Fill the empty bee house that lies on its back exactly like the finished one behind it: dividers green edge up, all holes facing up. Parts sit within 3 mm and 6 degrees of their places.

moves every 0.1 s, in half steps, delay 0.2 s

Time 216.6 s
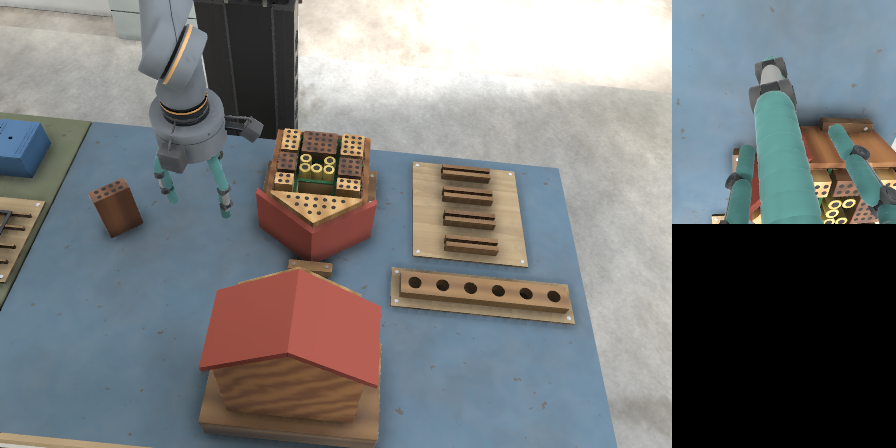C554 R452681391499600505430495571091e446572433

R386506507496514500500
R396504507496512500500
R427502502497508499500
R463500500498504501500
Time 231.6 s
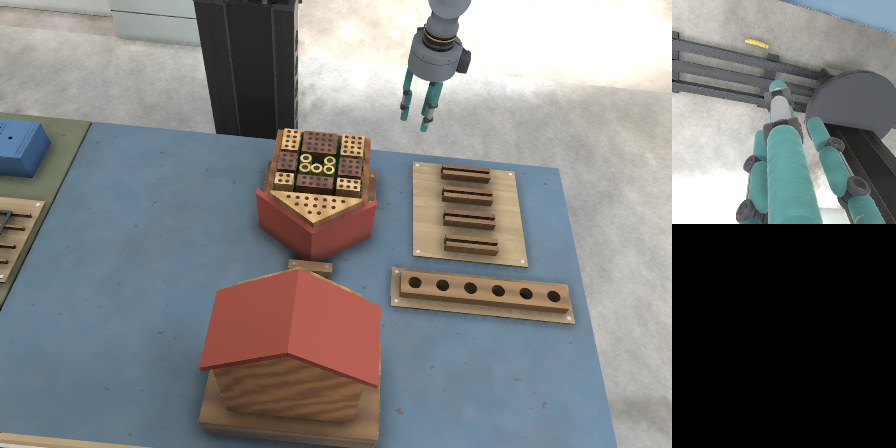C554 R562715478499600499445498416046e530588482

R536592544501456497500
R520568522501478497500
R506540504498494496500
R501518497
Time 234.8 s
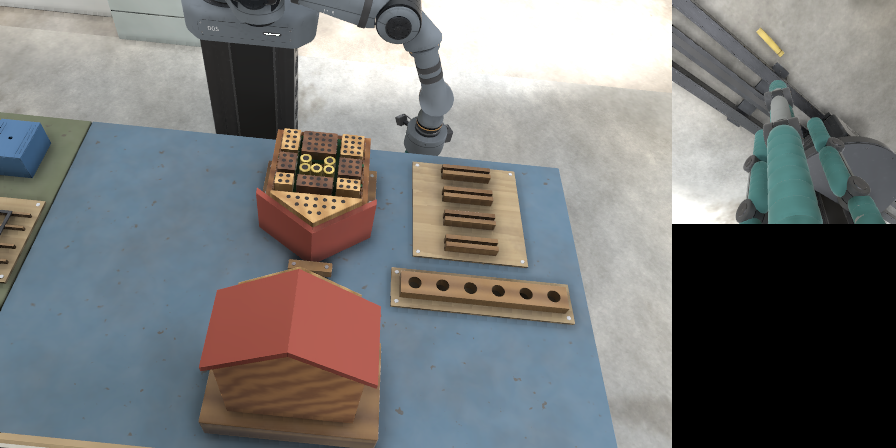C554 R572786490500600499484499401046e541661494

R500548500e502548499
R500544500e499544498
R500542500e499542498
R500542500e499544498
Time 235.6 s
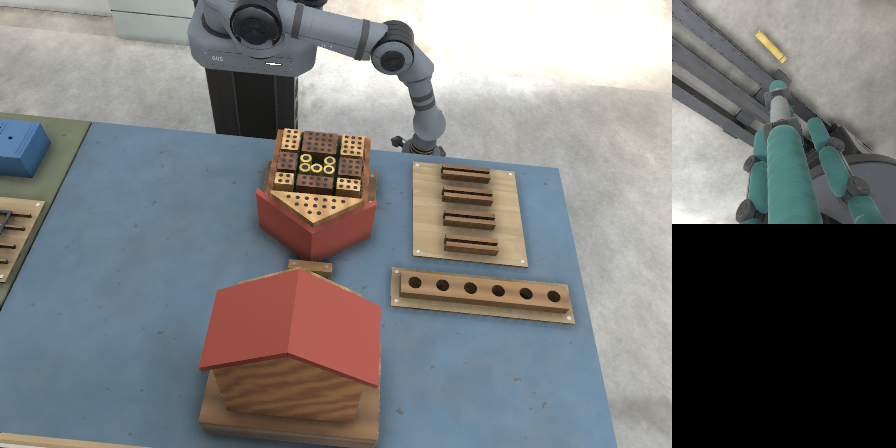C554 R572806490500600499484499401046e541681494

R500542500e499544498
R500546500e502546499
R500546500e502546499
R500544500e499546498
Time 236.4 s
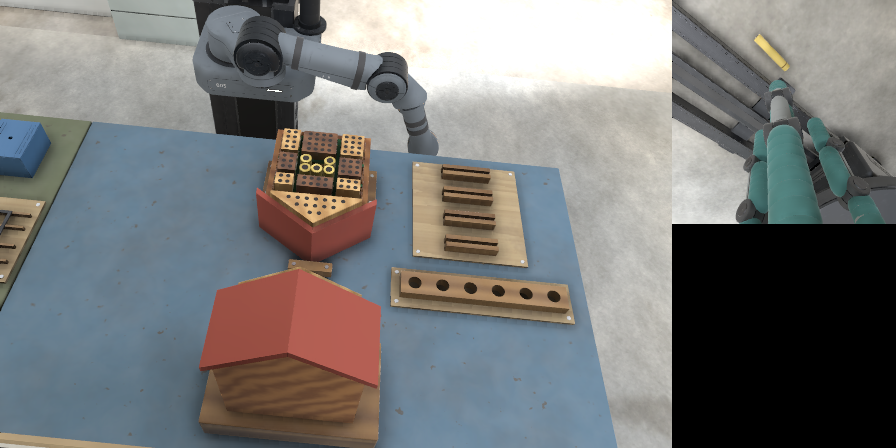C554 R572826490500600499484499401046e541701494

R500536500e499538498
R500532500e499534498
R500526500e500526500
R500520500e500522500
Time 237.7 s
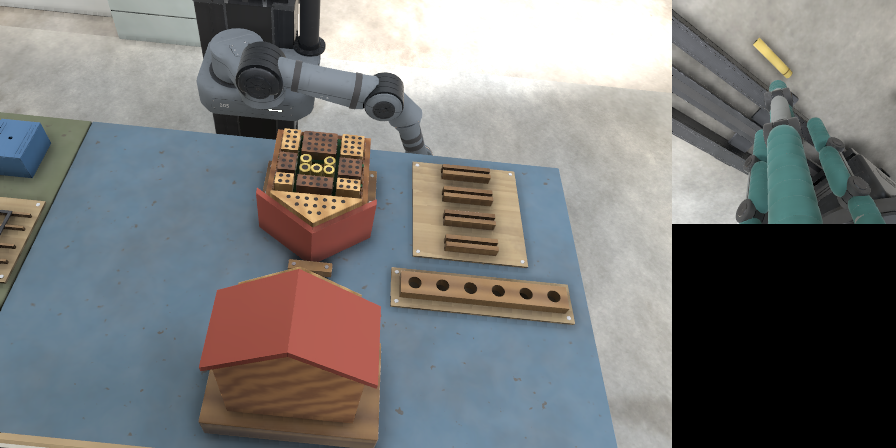C554 R572839490500600499484499401046e541715494

R500532500e501532497
R500540500e501540497
R500548500e501548497
R500554500e502556499
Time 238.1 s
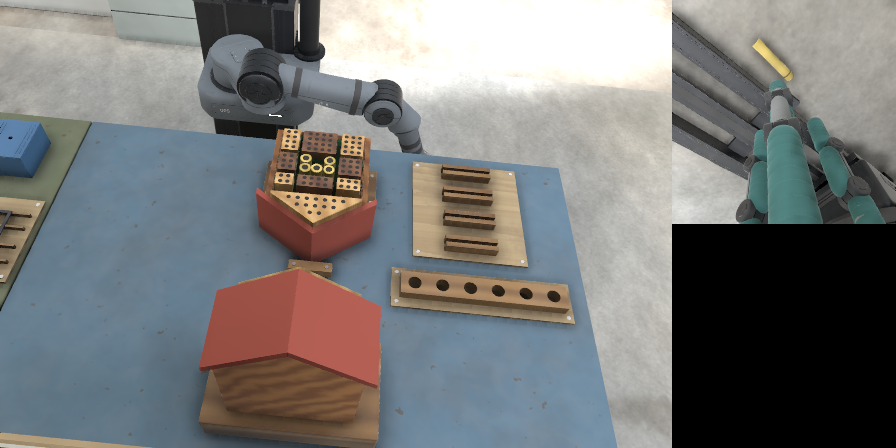C554 R572845490500600499484499401046e541720494

R500554500e500554500
R500550500e499550498
R500544500e499546498
R500544500e501546497
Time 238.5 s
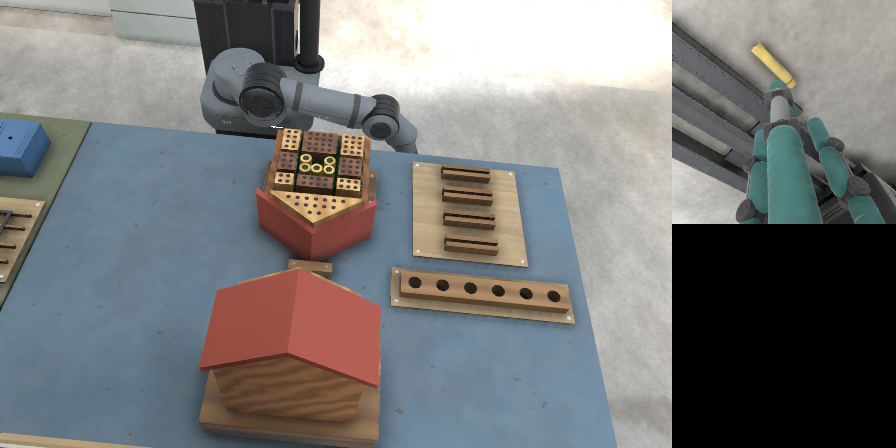C554 R572857490500600499484499401046e541731494

R500546500e501546497
R500546500e501546497
R500544500e501544497
R500544500e499544498
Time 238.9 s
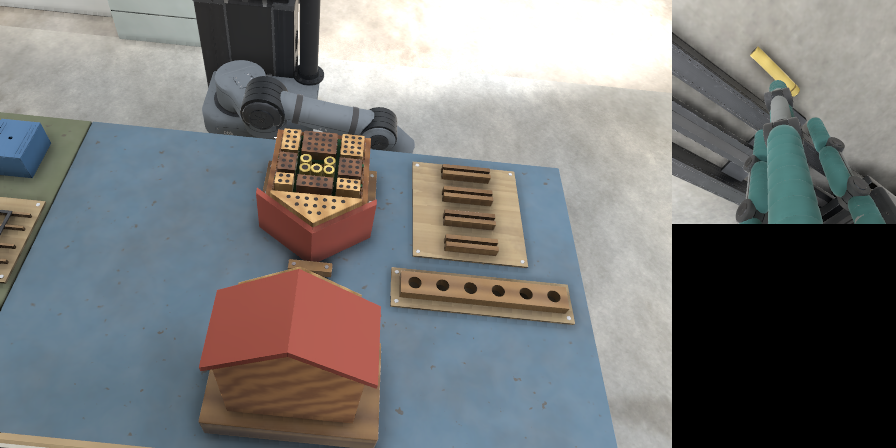C554 R572867490500600499484499401046e541742494

R500544500e499544498
R500542500e501544497
R500544500e501546497
R500544500e499546498
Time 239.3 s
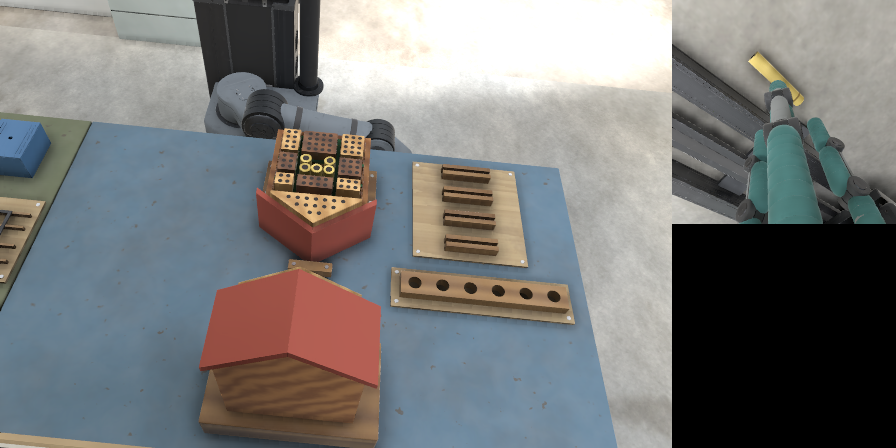C554 R572877490500600499484499401046e541752494

R500544500e501544497
R500544500e502544499
R500546500e501546497
R500544500e499544498
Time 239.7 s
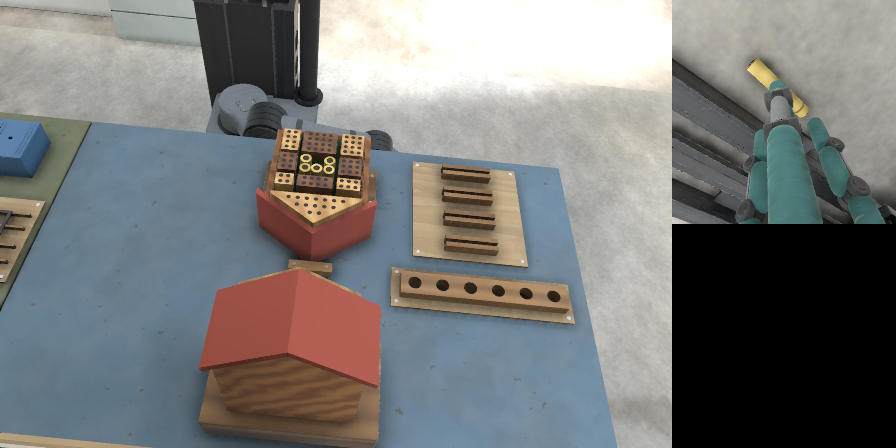C554 R572887490500600499484499401046e541762494

R500544500e499546498
R500542500e499542498
R500536500e501536497
R500526500e500526500
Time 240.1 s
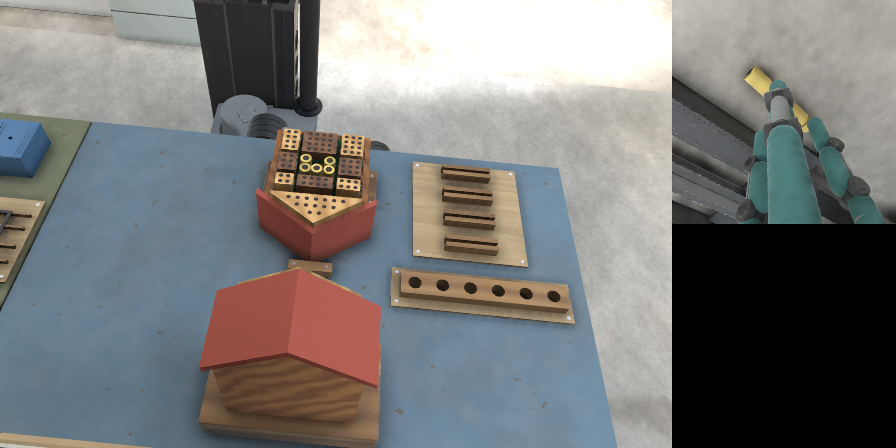C554 R572897490500600499484499401046e541772494

R500516500e500518500
R500508500
hold
hold
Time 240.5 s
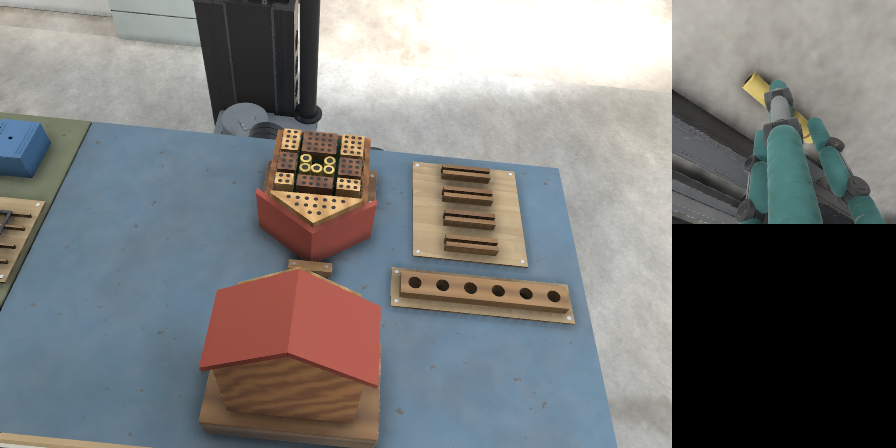C554 R572902490500600499484499401046e541778494

hold
hold
R499508503503498501500
R499514503
R498522501
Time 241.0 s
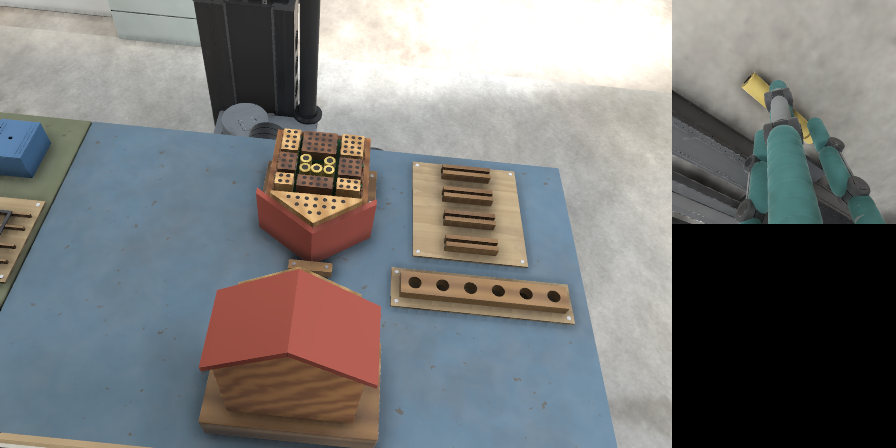C554 R572902490500600499484499401046e541778494

R498530501502498499500
R499534503
R500530500
R500522500
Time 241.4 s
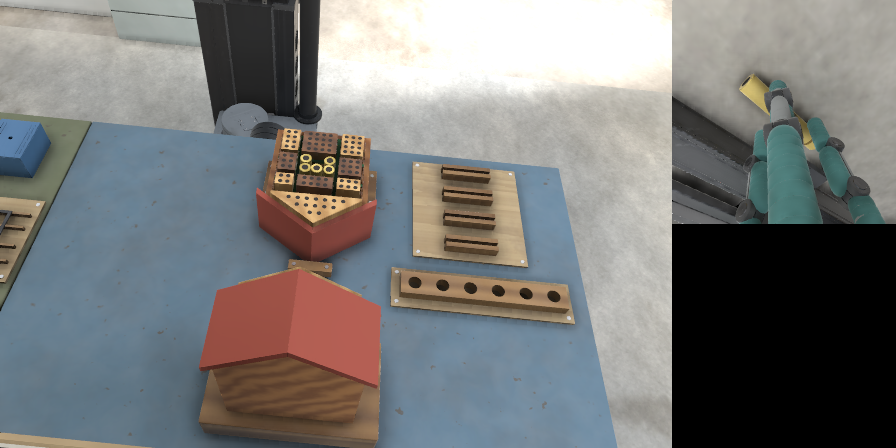C554 R571907491499600500486500401046e541783493

R500516500499500498475
R500510500
hold
R500502500
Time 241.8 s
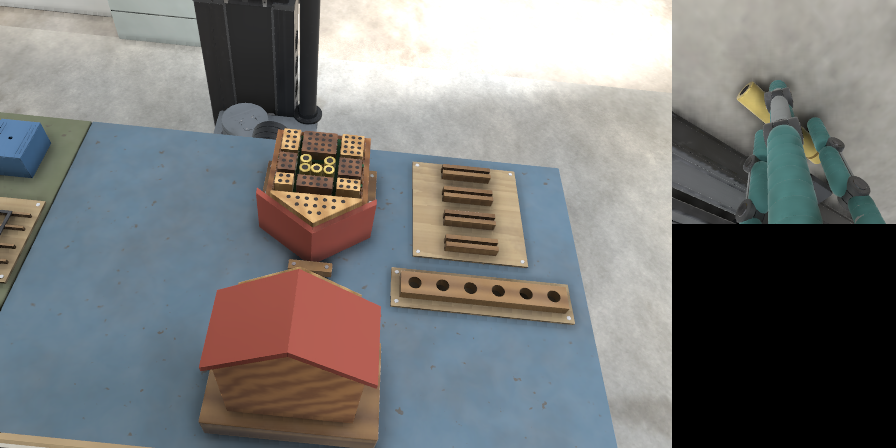C554 R571912491500600501486501401045e541788494

hold
hold
hold
hold
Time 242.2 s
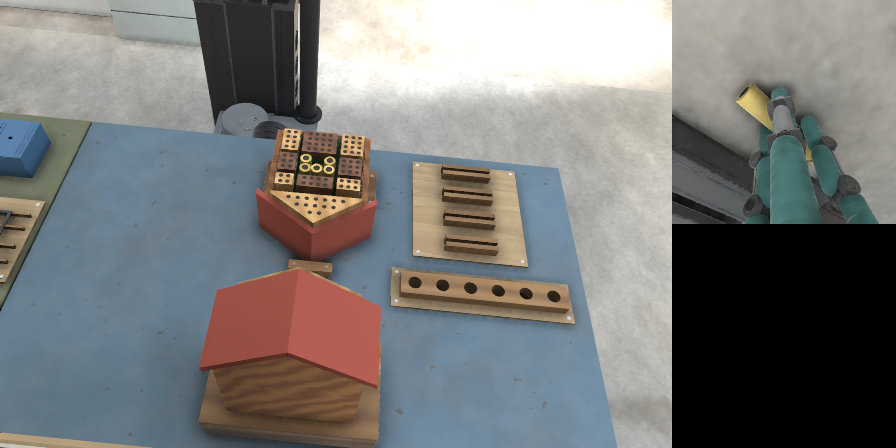C554 R571913491500600500486500401032e541788494

hold
hold
R500502500
hold
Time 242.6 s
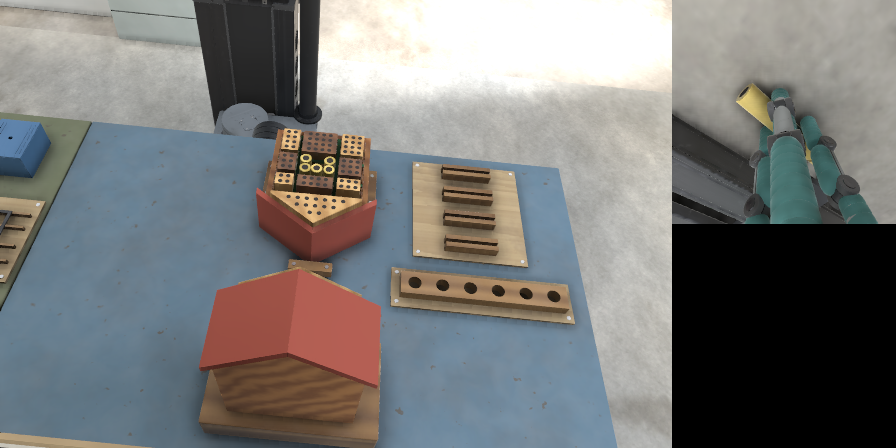C554 R571913491500600500486500401030e541788494

hold
R500500500
R500496500e500498500
R500488500e500490500
R502480499e500480500
R500474500e500476500
R500470500e501470502
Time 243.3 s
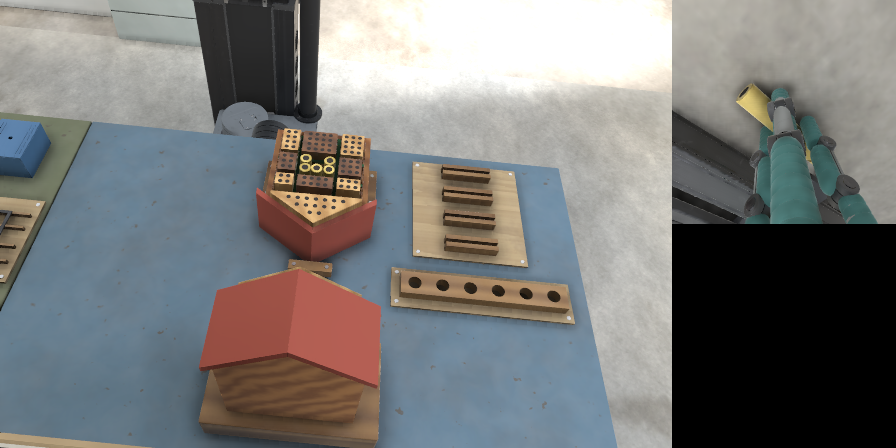C554 R571911491500600500486500401030e541787494

R500464500e500466500
R500458500e500458500
R500452500e502452499
R500452500e502452499
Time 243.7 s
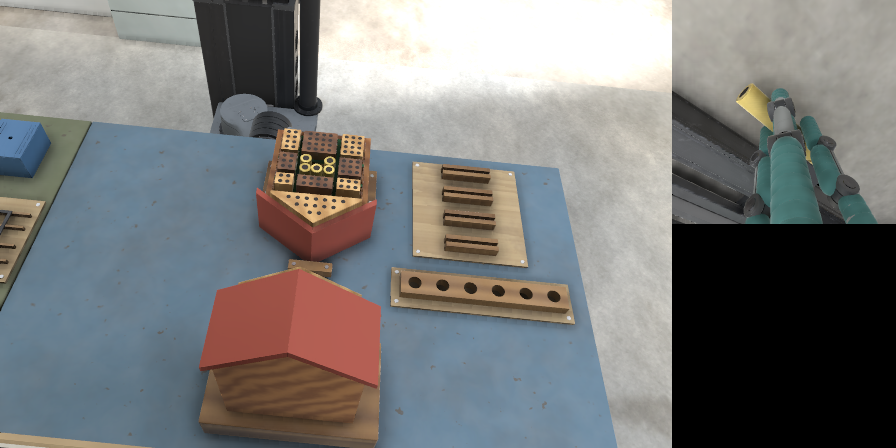C554 R571903491500600500486500401030e541780494

R498456501e503456501
R500458500e501458502
R500456500e500458500
R500454500e500456500
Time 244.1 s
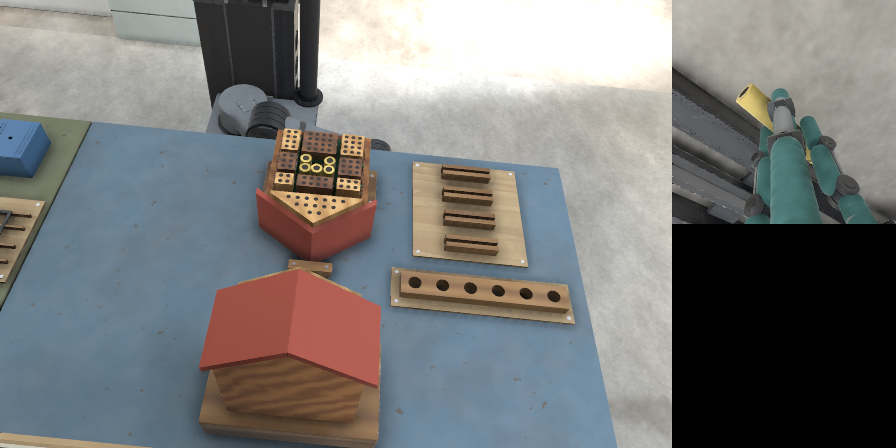C554 R571893491500600500486500401030e541769494

R500456500e500458500
R500456500e500456500
R500454500e503456501
R500454500e503456501
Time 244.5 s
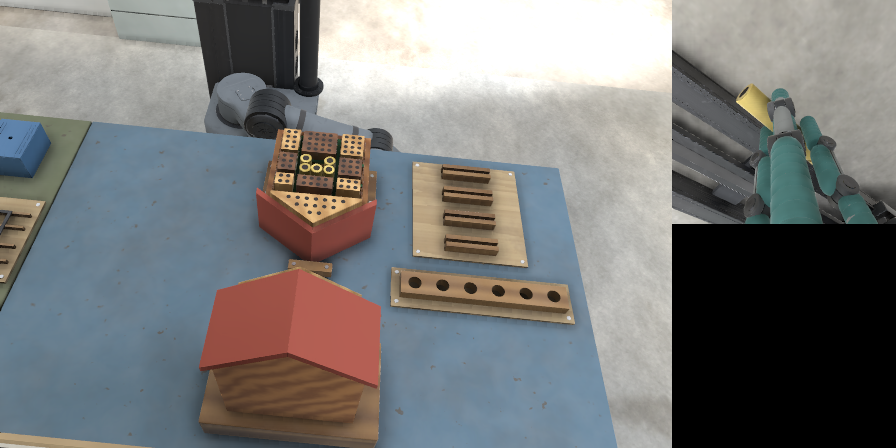C554 R571883491500600500486500401030e541760494

R500456500e500458500
R500456500e500458500
R500458500e500460500
R500458500e501458502
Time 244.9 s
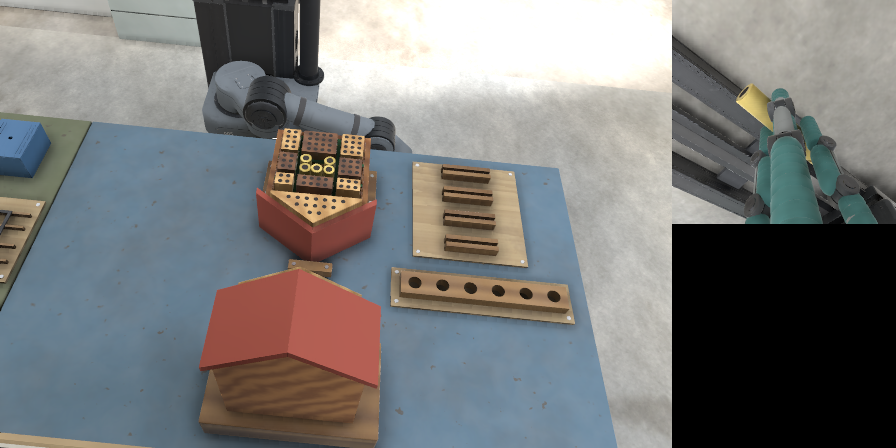C554 R571873491500600500486500401030e541749494

R500456500e503456501
R500452500e500454500
R500452500e500454500
R500458500e500458500
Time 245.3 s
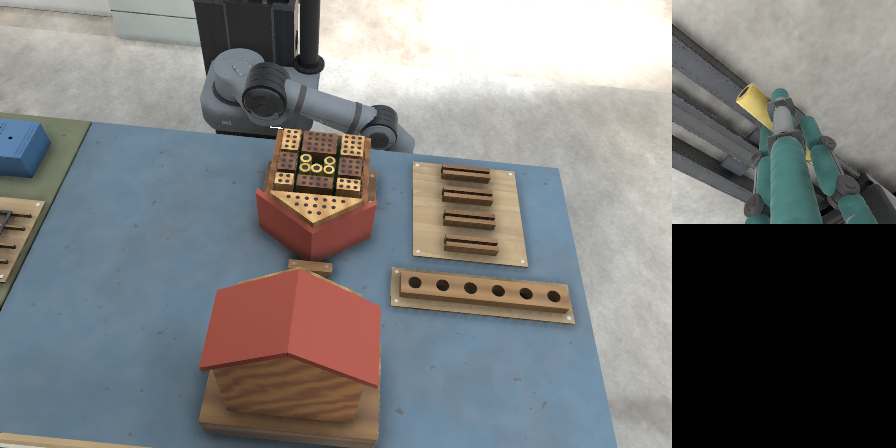C554 R571863491500600500486500401030e541740494

R500462500e501462502
R500460500e501460502
R500454500e500456500
R500454500e500456500
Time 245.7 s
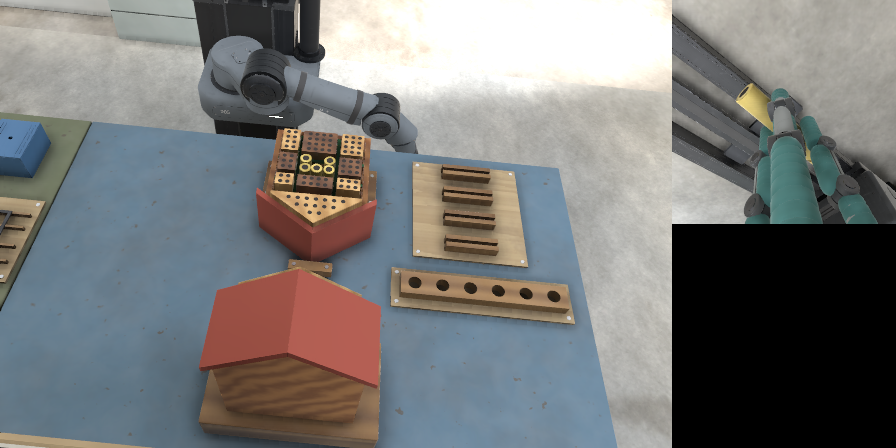C554 R571853491500600500486500401030e541730494

R500452500e500454500
R500454500e502456499
R500464500e503464501
R500462500e501464502
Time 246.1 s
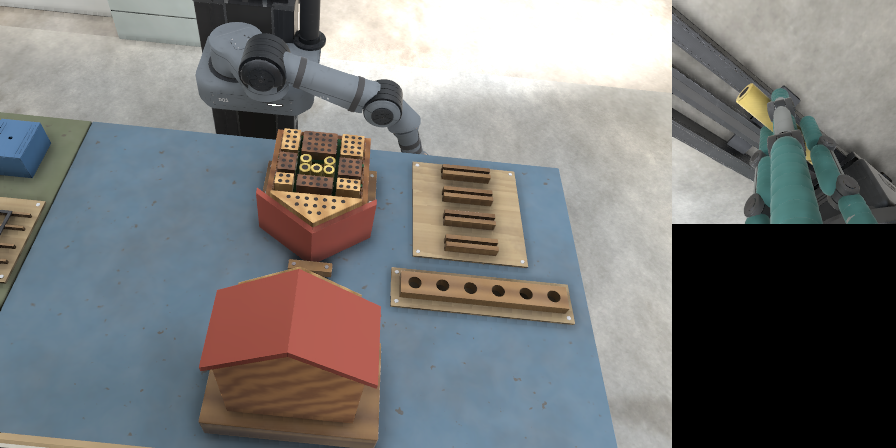C554 R571843491500600500486500401030e541720494

R500460500e500460500
R500460500e500460500
R500460500e500460500
R500458500e500460500
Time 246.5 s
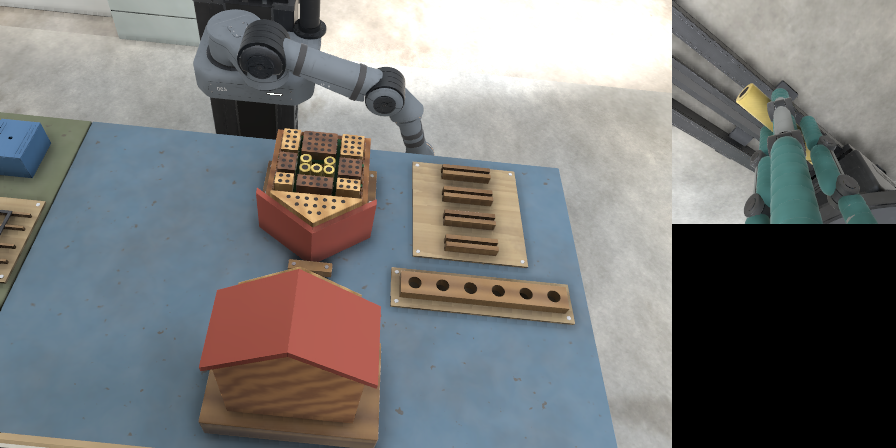C554 R571834491500600500486500401030e541711494

R500456500e500458500
R500456500e500456500
R500458500e501458502
R500460500e501460502
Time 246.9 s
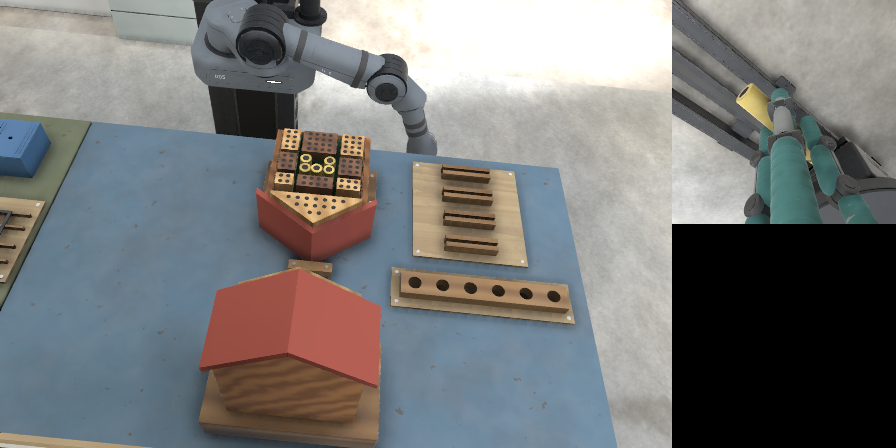C554 R571825491500600500486500401030e541702494

R500462500e501464502
R500468500e500470500
R500476500e500478500
R500482500e500484500
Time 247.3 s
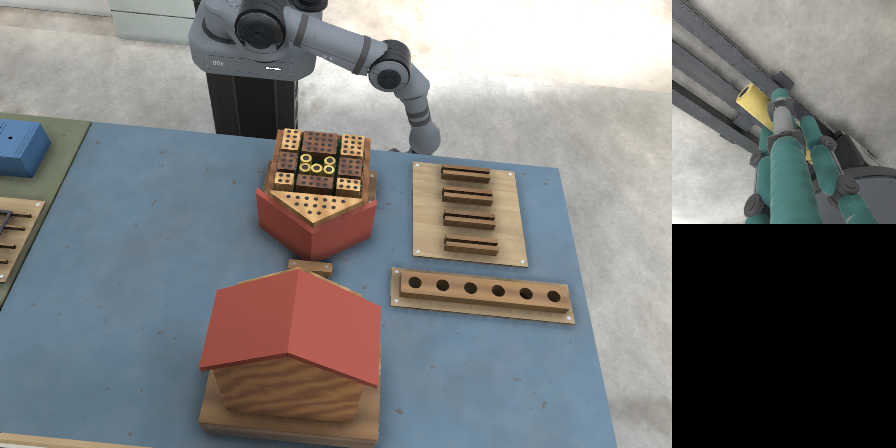C554 R571816491500600500486500401030e541693494

R500488500
hold
hold
R500498500
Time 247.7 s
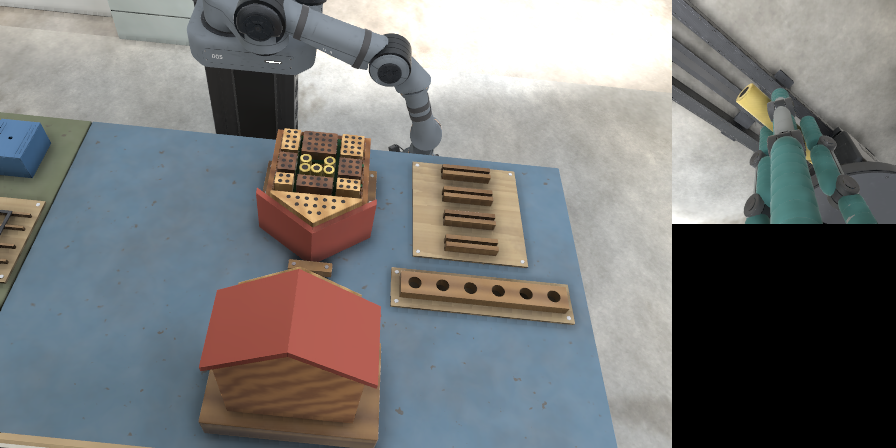C554 R571813491500600500486500401030e541689494

hold
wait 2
R500494500e500496500
R500484500e500484500
R500474500e503474501
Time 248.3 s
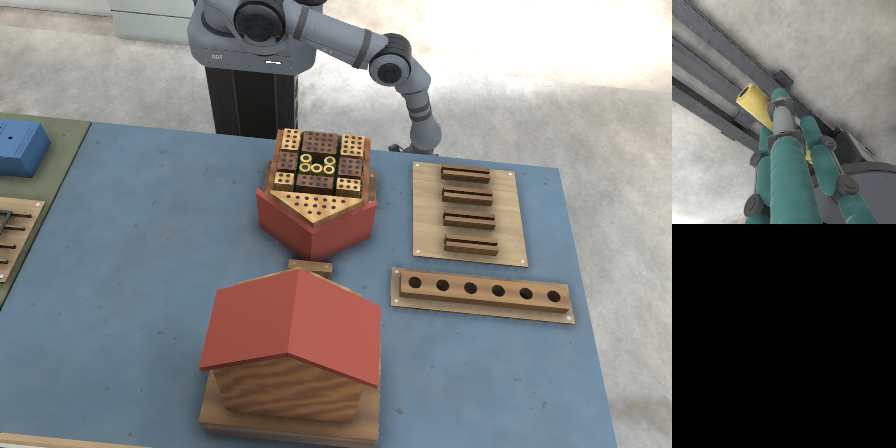C554 R571813491500600500486500401030e541689494

R500466500e500466500
R500456500e500458500
R500448500e502448499
R500448500e502448499
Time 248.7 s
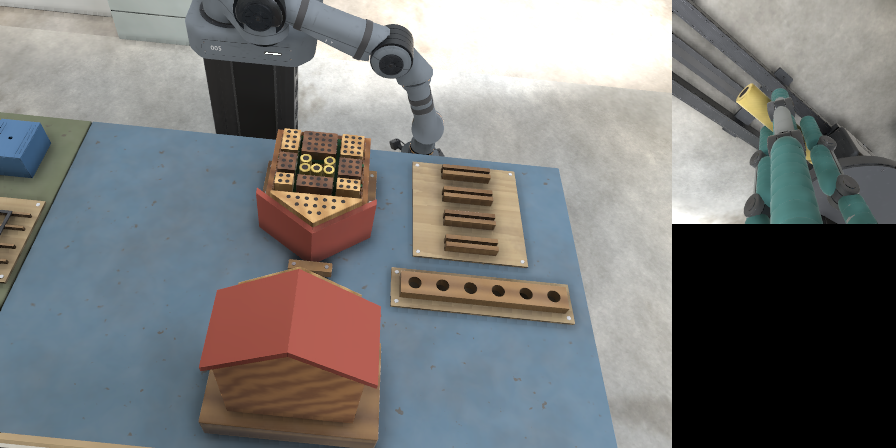C554 R571806491500600500486500401030e541683494

R498456501e500458500
R500456500e500458500
R500458500e503458501
R500454500e503456501
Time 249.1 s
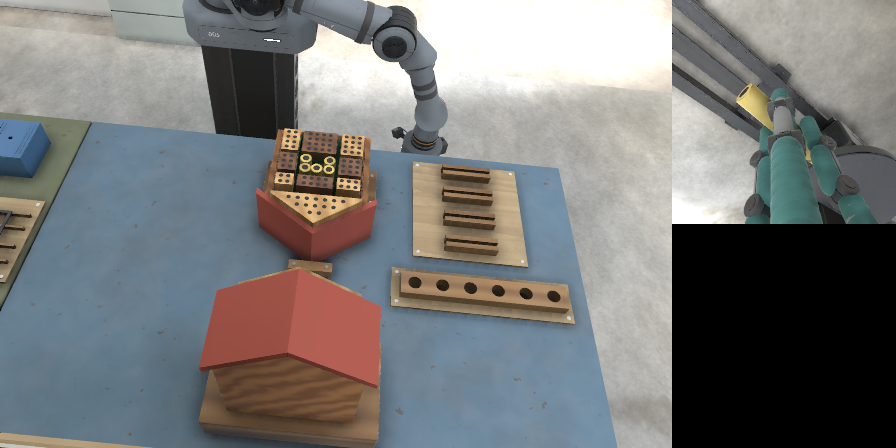C554 R571795491500600500486500401030e541672494

R500454500e500456500
R500456500e500458500
R500456500e500456500
R500456500e500458500
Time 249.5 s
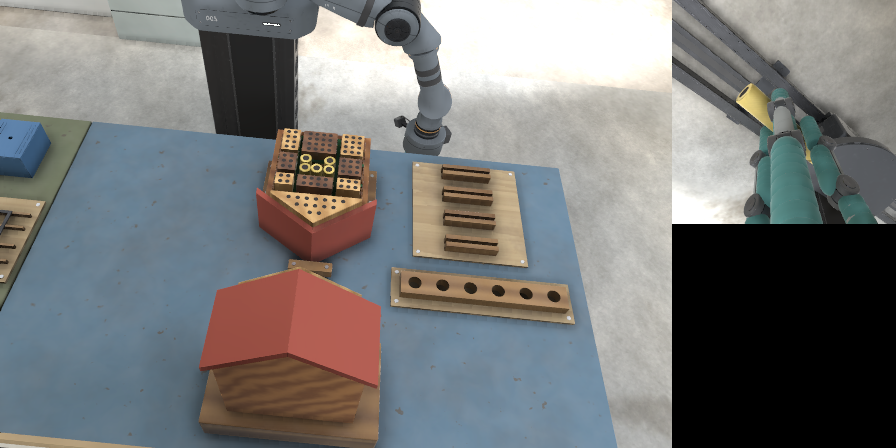C554 R571785491500600500486500401030e541662494

R500456500e500456500
R500458500e503458501
R500456500e503456501
R500454500e500456500
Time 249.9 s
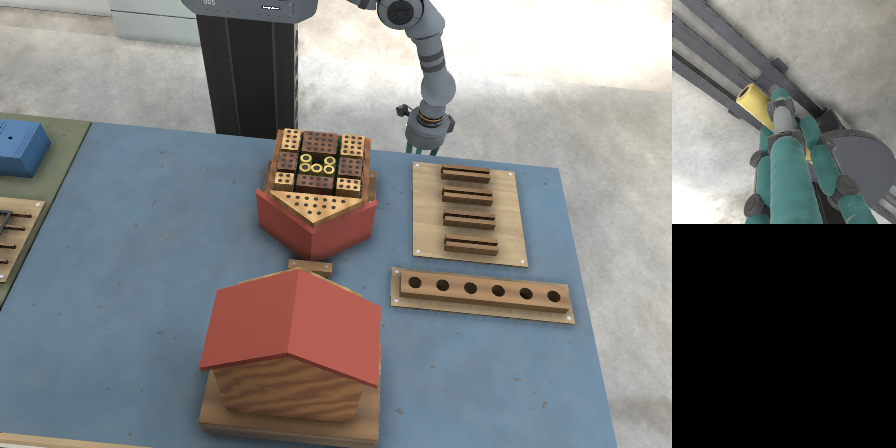C554 R571776491500600500486500401030e541652494

R500456500e500458500
R500464500e500464500
R500472500e501474502
R500482500
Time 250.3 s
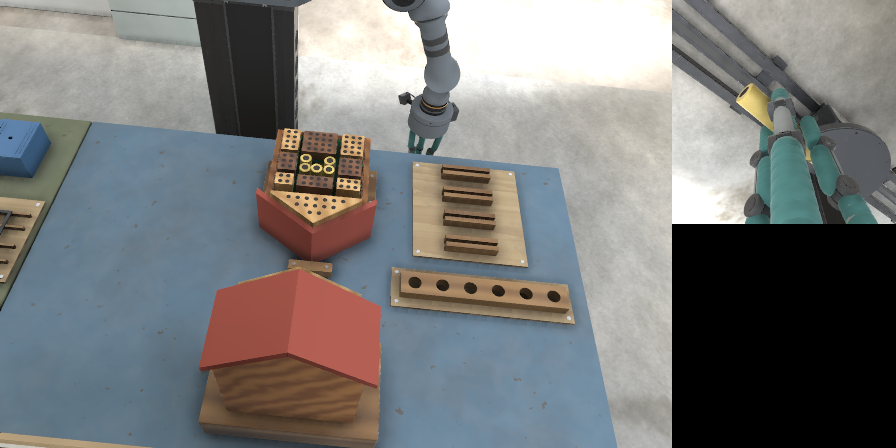C554 R571766491500600500486500401030e541642494

Re500494500
hold
hold
hold
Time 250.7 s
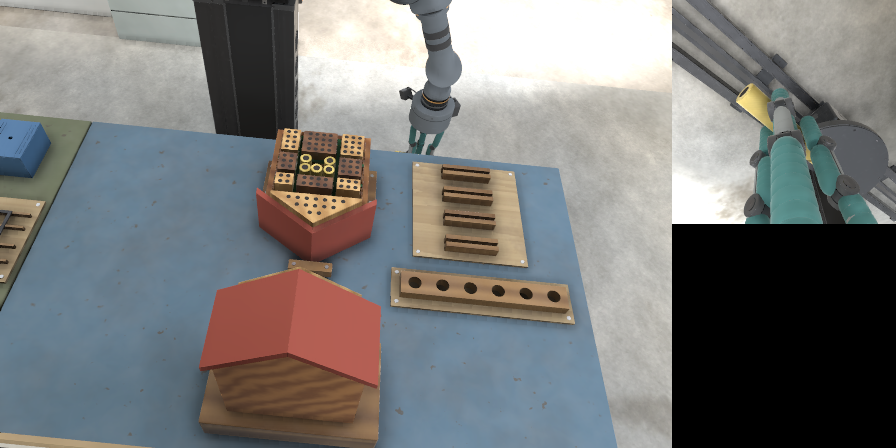C554 R571763491500600500486500401030e541639494

R500496500
R500486500
R499472498498502501500
R496444491494508502500
R490420480486514504500
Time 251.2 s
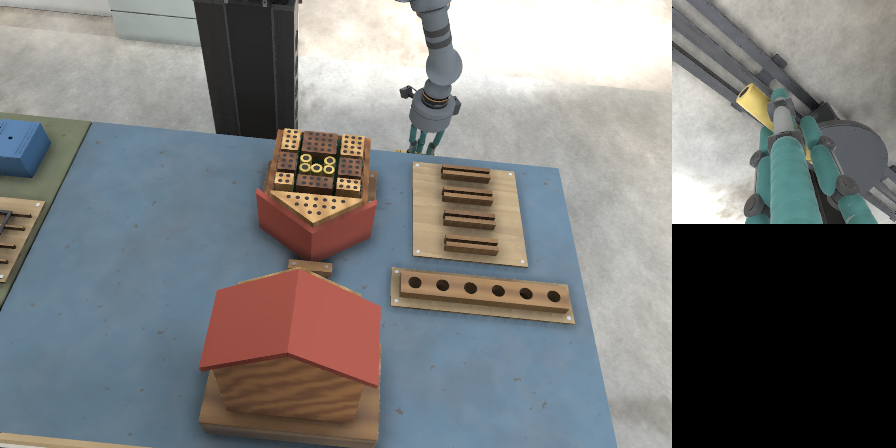C554 R571761491500600500486500401030e541637494

R481408465475522502500
R475404452464532502500
R472402444459538500500
R473402442457538496500
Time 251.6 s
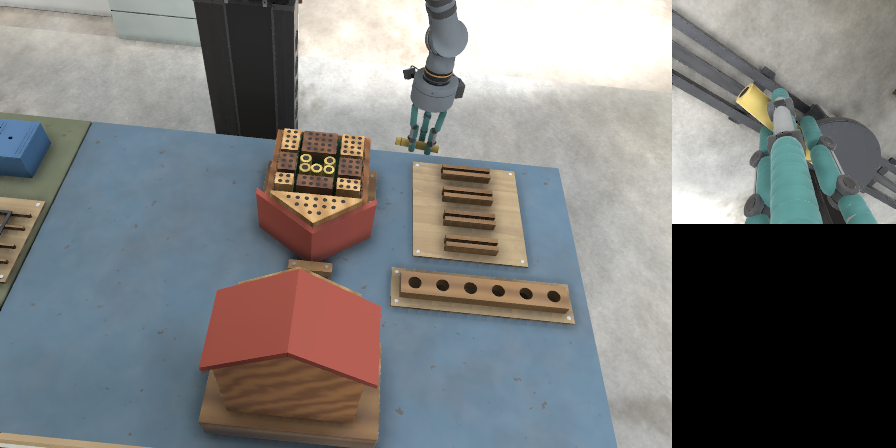C554 R568743485500599487473487405030e540622495

R475402441456536493500
R473400442454536489500
R473400442453534487500
R473400442454532484500
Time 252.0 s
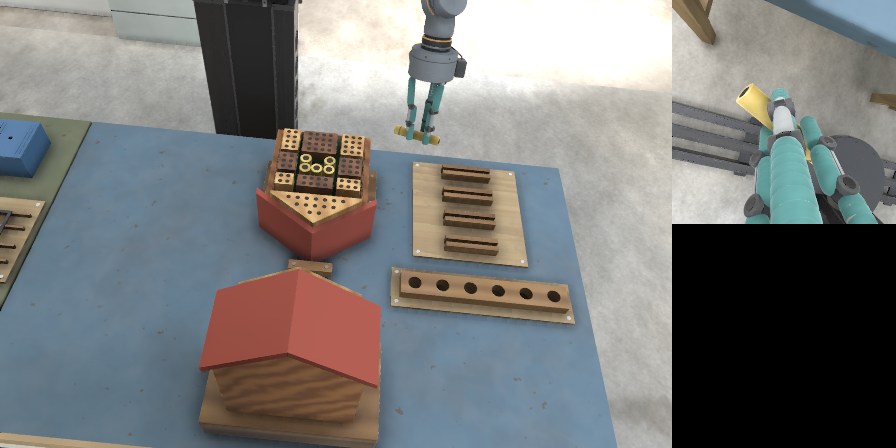C554 R563722472497591458446463424031e531608500

R474404444454532483500
R474412444453530481500
R474438444454526478500
R472468444455524475500
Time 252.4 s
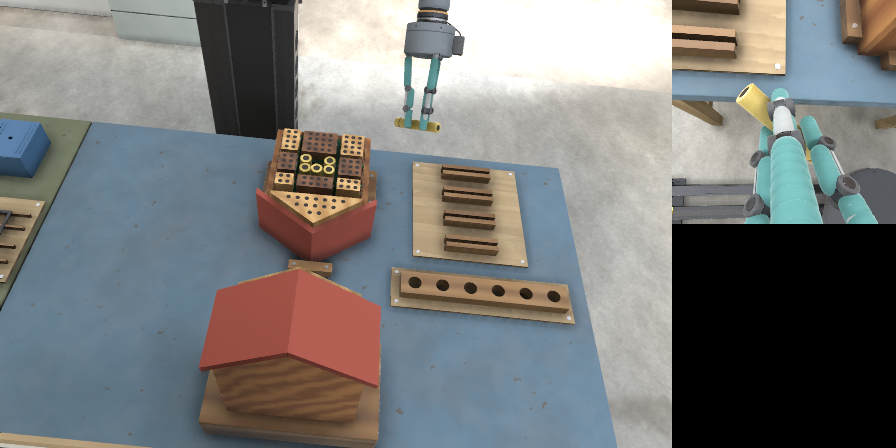C554 R557700460495573432425453454031e524601505

R472486444454522474500
R474492444453520472500
R475494445453516470500
R473494446454514467500
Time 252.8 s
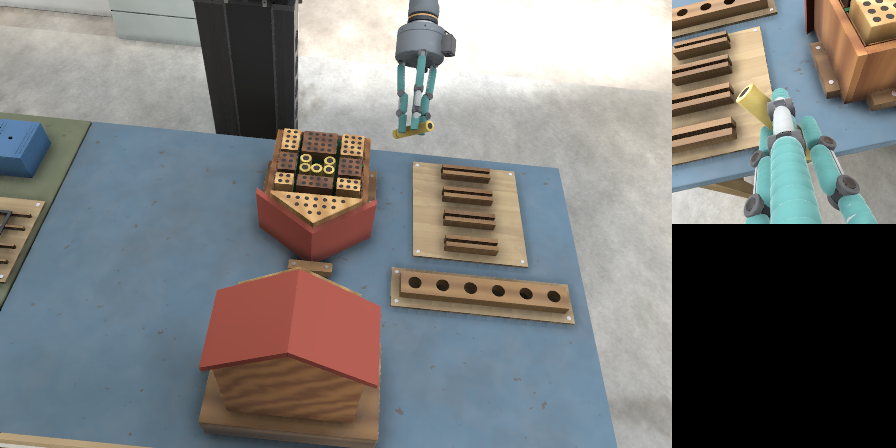C554 R551693448493549413410459484031e523607507

R470494445453510466500
R474496448454506467500
R476504454459504469500
R481514460466502475500
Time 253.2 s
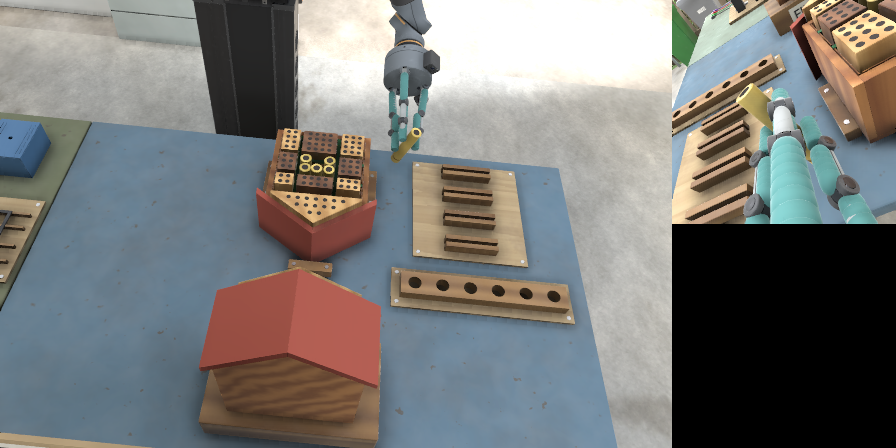C554 R545692436492519402402482504031e524624505

R487524475479500485500
R494528492491498493500
R497518499
R498506501500500500500
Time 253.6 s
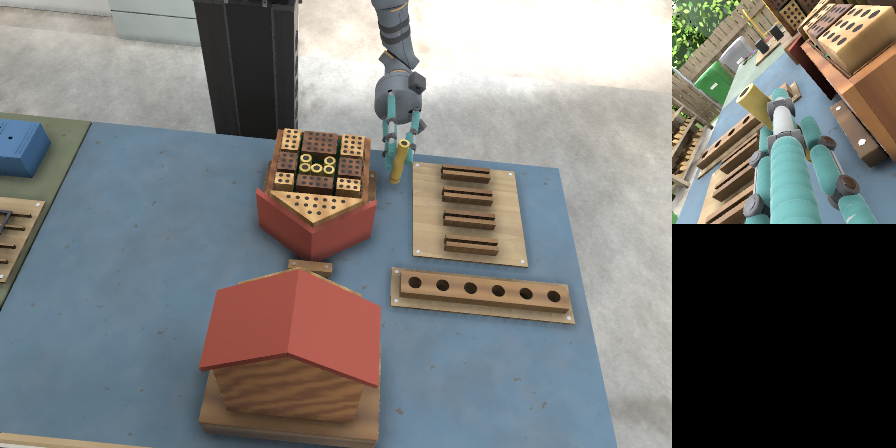C554 R542696429492500400400499508031e524641501

R500500500
hold
hold
hold
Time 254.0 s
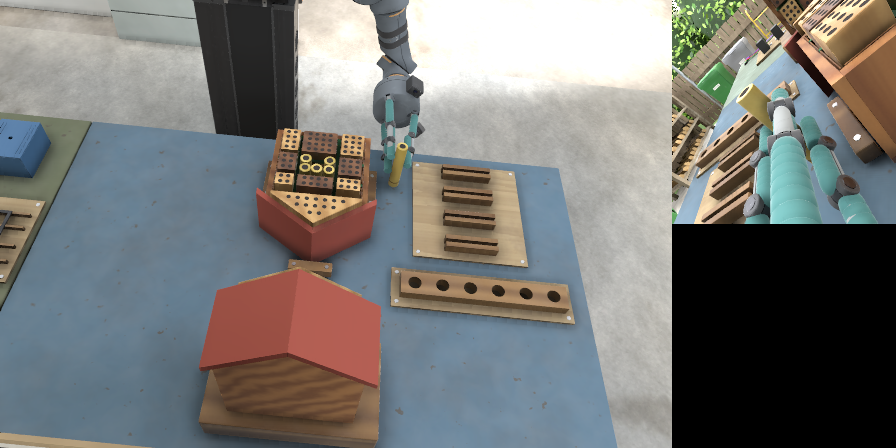C554 R542697429492499400400500508031e524644501

R503510503501500497500
R508518503
R508516503
R503512501
R500508500
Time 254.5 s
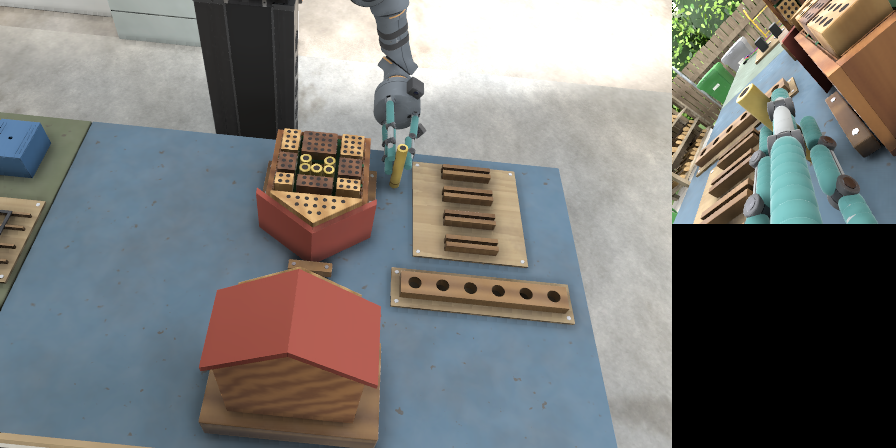C554 R543699429492499400400501508031e524646501

R499504498501500497516
R500502500
R500502500500500500500
R500500500
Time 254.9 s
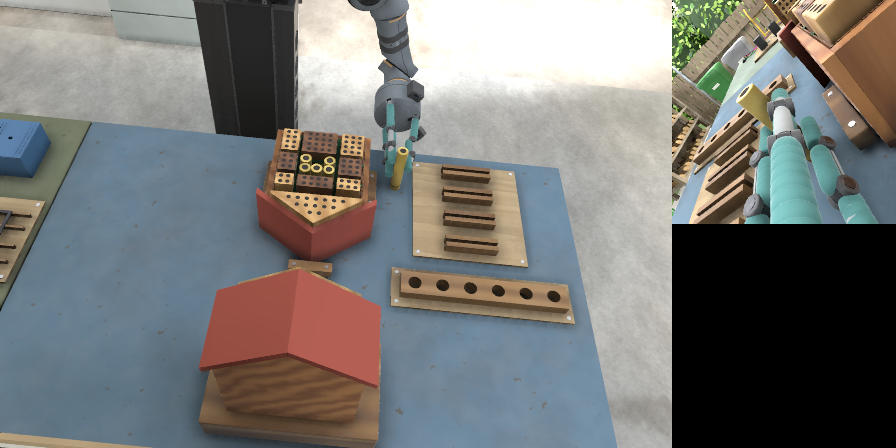C554 R543701429492500400400501508031e524648501

hold
hold
hold
hold
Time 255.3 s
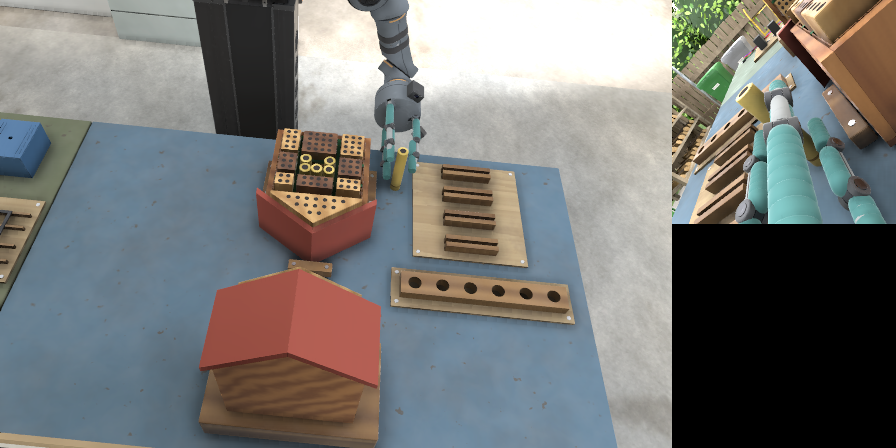C554 R543701429492500400400501508047e524648501

R500488500
R500472500
R500444500
R500418500
R500408500500500500500
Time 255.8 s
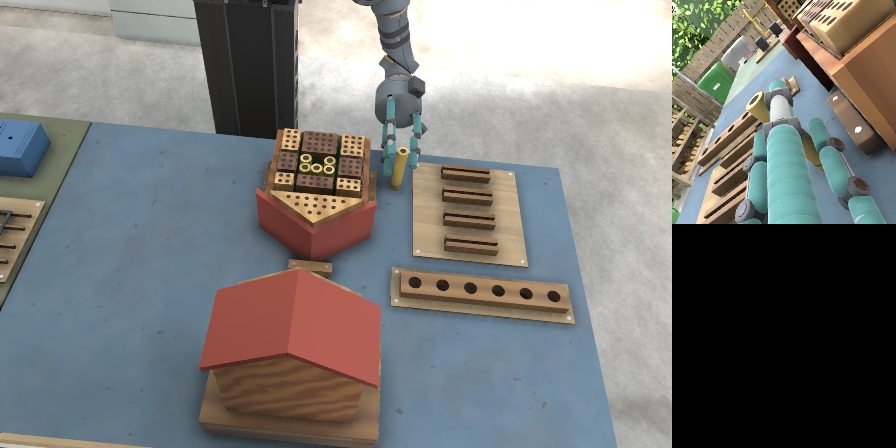C554 R543696429492500400400501508047e524645501

R500412500504500500500
R501438497519502499500
R500468496535502496485
R500490496550502494500
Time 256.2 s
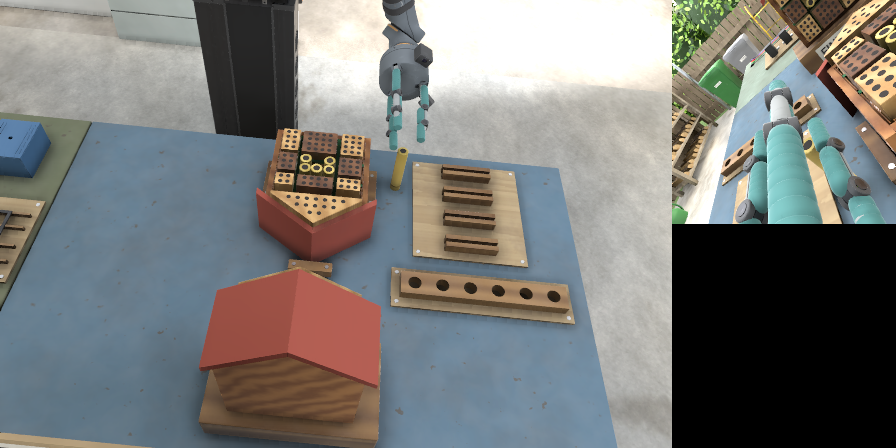C554 R543677429493504400400501507047e522625501

R500506496559502495500
R501512497560502494500
R501514497562500493500
R504516498562500493500
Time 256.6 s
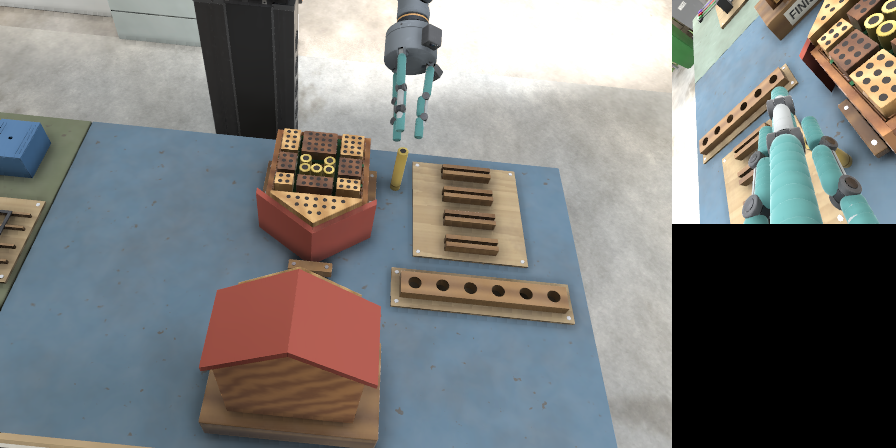C554 R543676428493542409400501508032e513602497

R504516498562500493500
R504516498562500493500
R504514498562500493500
R506512498562500493500e483476423
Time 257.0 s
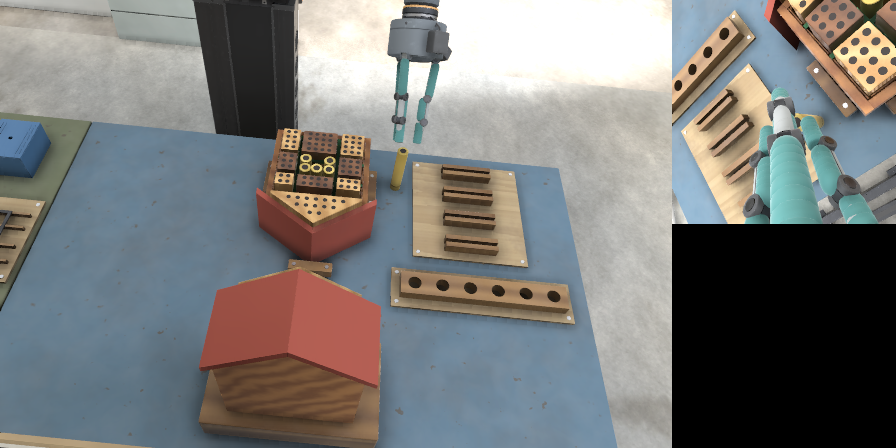C554 R543679428496578438400501508032e504585485

R506510498562500493500e490492420
R504508498558500493500e495508422
R504504500552498494500
R503502503534498494500
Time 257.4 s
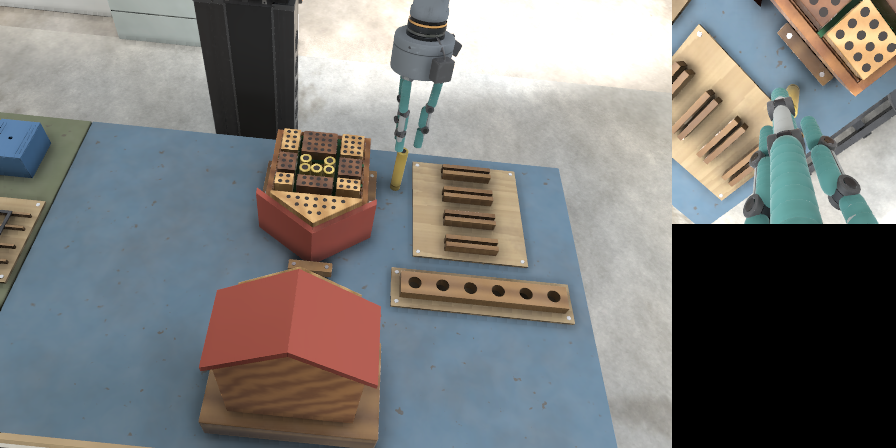C554 R544682427499598478400501509032e500579469

R502504504516500497500
hold
hold
hold
